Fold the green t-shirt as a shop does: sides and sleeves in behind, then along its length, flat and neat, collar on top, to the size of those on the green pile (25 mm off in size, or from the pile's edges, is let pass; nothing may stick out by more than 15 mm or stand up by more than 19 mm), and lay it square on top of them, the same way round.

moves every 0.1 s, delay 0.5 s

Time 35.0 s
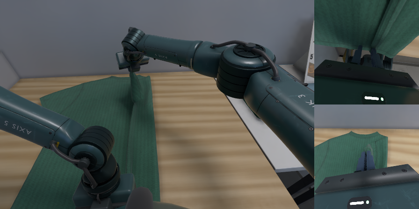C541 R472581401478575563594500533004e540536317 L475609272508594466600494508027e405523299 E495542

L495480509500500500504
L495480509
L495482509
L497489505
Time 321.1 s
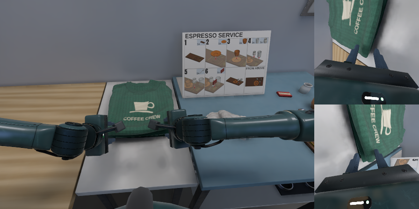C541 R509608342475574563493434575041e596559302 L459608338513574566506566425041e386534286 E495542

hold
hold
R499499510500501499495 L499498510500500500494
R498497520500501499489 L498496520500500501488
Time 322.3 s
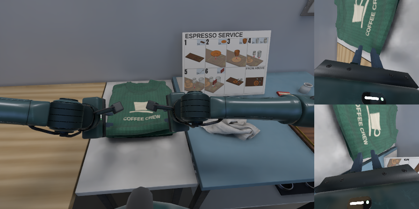C541 R508598350477575562493436576024e594554305 L458598346513575564505564424024e387526286 E495542

R498502538 L496502538500501501500e515501512
R498502538500501499497 L496502538501502500500e515503512
R497502538 L495503538e516504512
R497502538501500500495 L494503538501501500491e519503513
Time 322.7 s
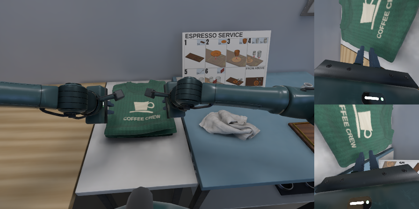C541 R507598366479575562493435576014e589553309 L456598361513575565503565424015e392525291 E495542

R498502538 L496502538501502501500e520506513
R499502536501500500500 L496502536
R499505525 L497506526
R499509514 L498509515
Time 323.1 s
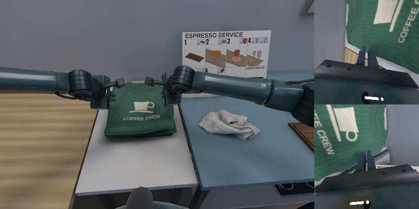C541 R507599381480575562493435576004e583552311 L455599376514575565501565424009e397526295 E495542

R499512509 L499511509
R499512508 L499511508
R500511505 L499511505
R500509501 L500510501
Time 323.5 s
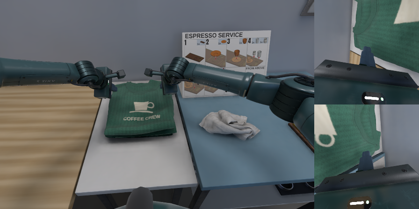C541 R506600397480575563493435576000e573552314 L453600393515575565499566425000e406529300 E495542

R500509500 L500509500
R500509500 L500509500
R500510500 L500510501
R500509500 L500509501
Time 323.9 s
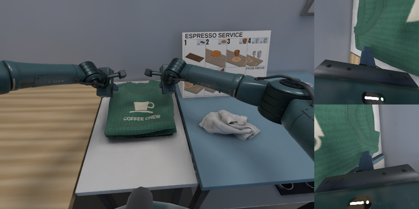C541 R506605403480575563493435575000e568554315 L452604398515575565499566425000e410534303 E495542

R500509501 L500509500
R500509501 L500509500
R500510500 L500509501
R500509500 L500508501
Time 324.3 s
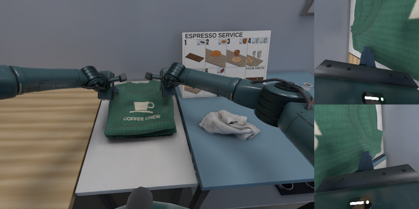C541 R506609403480575563493434575000e567556315 L452609398515575565499566425000e411536303 E495542

L500506500
R500502500500500499500
hold
hold
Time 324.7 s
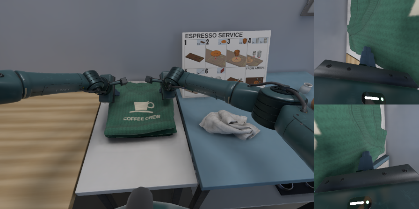C541 R506613403480575563493434575000e566558315 L452613399515574565499566425000e412539304 E495542

hold
hold
hold
hold
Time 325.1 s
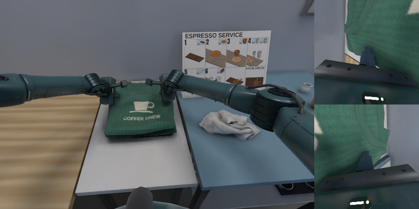C541 R506615403480575563493434575000e565559314 L452615399515574565499566425000e412541304 E495542

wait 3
R500501501
R500501502 L500500502
R499501503 L499501503
R499501503 L500501504
R499500504 L500501504
R500500504 L500501504
R499501504 L499501504
R499501503 L499501504
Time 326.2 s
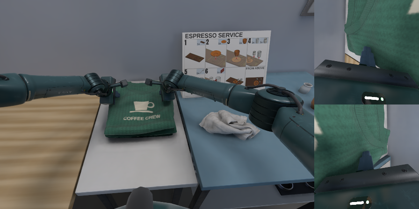C541 R506615404480575563493434575000e565559315 L452615399515574565499566425000e413541304 E495542

R499501503 L499501503
R499501504501500501500 L499501503
R499501504 L500501504
R500501504 L500501504
